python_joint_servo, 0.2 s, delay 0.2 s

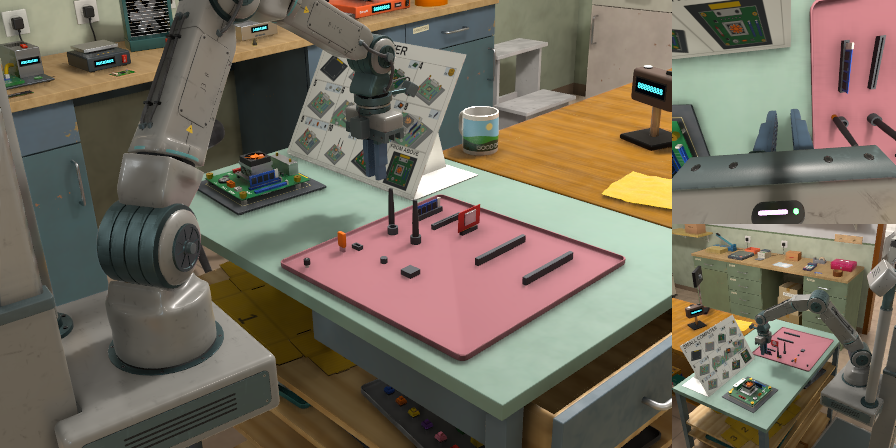R joints -34 33 -21 91 14 58 4, 576 183 82, 0 0 -100, 9 -100 0, 16. Torso joints 413. Base. Camera -265 -983 626, 49 77 -41, 83 -56 -6
arm.servo_j([-0.597, 0.584, -0.366, 1.591, 0.236, 1.007, 0.070])
arm.gripper.move(0.016)
torso.move(0.413)
base.move(0.000, 0.000, 0.000)

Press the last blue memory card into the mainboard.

arm.servo_j([-0.429, 0.672, -0.380, 1.507, 0.278, 1.015, -0.137])
